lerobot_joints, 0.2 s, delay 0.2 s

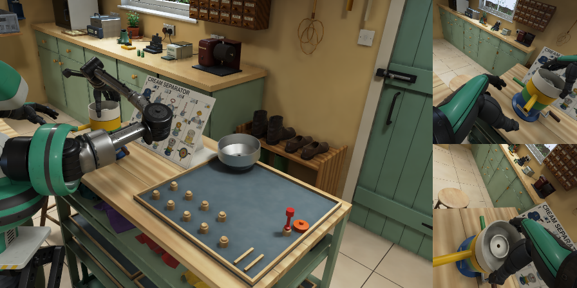R joints 109 55 -75 108 69 -90 55, 556 -204 198, 0 -3 -100, 100 -10 1, 96, tips 16 -17 120, 21 115 119, 5 111 122, -12 109 120, -28 107 101. L joints 56 39 -38 129 47 -67 91, 494 -13 172, 7 -81 -58, -100 -10 1, 86, tips 15 4 124, 24 -97 125, 6 -97 126, -10 -41 66, -22 -39 60. Torso joints 194. Base. Camera -787 -567 738, 89 -6 -45, -4 -100 5
{"right_j1.pos": 108.6, "right_j2.pos": 54.7, "right_j3.pos": -74.9, "right_j4.pos": 108.1, "right_j5.pos": 68.6, "right_j6.pos": -90.0, "right_j7.pos": 55.3, "right_grip.pos": 100, "right_thumb_x.pos": 15.5, "right_thumb_y.pos": -17.3, "right_thumb_z.pos": 119.9, "right_index_x.pos": 21.1, "right_index_y.pos": 114.6, "right_index_z.pos": 118.6, "right_middle_x.pos": 4.6, "right_middle_y.pos": 111.1, "right_middle_z.pos": 122.3, "right_ring_x.pos": -12.3, "right_ring_y.pos": 109.2, "right_ring_z.pos": 120.1, "right_little_x.pos": -28.3, "right_little_y.pos": 106.6, "right_little_z.pos": 100.8, "left_j1.pos": 55.9, "left_j2.pos": 39.4, "left_j3.pos": -38.4, "left_j4.pos": 129.2, "left_j5.pos": 46.8, "left_j6.pos": -66.8, "left_j7.pos": 91.3, "left_grip.pos": 90, "left_thumb_x.pos": 15.2, "left_thumb_y.pos": 3.9, "left_thumb_z.pos": 124.4, "left_index_x.pos": 23.7, "left_index_y.pos": -97.1, "left_index_z.pos": 125.4, "left_middle_x.pos": 6.1, "left_middle_y.pos": -97.4, "left_middle_z.pos": 125.6, "left_ring_x.pos": -10.1, "left_ring_y.pos": -40.6, "left_ring_z.pos": 65.8, "left_little_x.pos": -21.7, "left_little_y.pos": -38.7, "left_little_z.pos": 59.9, "t1.pos": 194.5, "forward.pos": 0.0, "left.pos": 0.0, "turn_left.pos": 0.0}

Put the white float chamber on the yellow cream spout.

{"right_j1.pos": 108.1, "right_j2.pos": 54.9, "right_j3.pos": -75.0, "right_j4.pos": 108.5, "right_j5.pos": 68.3, "right_j6.pos": -89.7, "right_j7.pos": 55.5, "right_grip.pos": 100, "right_thumb_x.pos": 15.2, "right_thumb_y.pos": -18.4, "right_thumb_z.pos": 119.2, "right_index_x.pos": 21.1, "right_index_y.pos": 116.1, "right_index_z.pos": 117.9, "right_middle_x.pos": 4.5, "right_middle_y.pos": 113.3, "right_middle_z.pos": 120.9, "right_ring_x.pos": -12.3, "right_ring_y.pos": 111.4, "right_ring_z.pos": 118.6, "right_little_x.pos": -28.3, "right_little_y.pos": 108.6, "right_little_z.pos": 99.3, "left_j1.pos": 55.9, "left_j2.pos": 39.4, "left_j3.pos": -38.4, "left_j4.pos": 129.1, "left_j5.pos": 46.8, "left_j6.pos": -66.8, "left_j7.pos": 91.3, "left_grip.pos": 90, "left_thumb_x.pos": 15.0, "left_thumb_y.pos": 4.7, "left_thumb_z.pos": 124.4, "left_index_x.pos": 23.7, "left_index_y.pos": -97.2, "left_index_z.pos": 125.4, "left_middle_x.pos": 5.9, "left_middle_y.pos": -97.5, "left_middle_z.pos": 125.6, "left_ring_x.pos": -10.1, "left_ring_y.pos": -40.7, "left_ring_z.pos": 65.8, "left_little_x.pos": -21.4, "left_little_y.pos": -38.7, "left_little_z.pos": 59.9, "t1.pos": 194.5, "forward.pos": 0.0, "left.pos": 0.1, "turn_left.pos": 0.0}
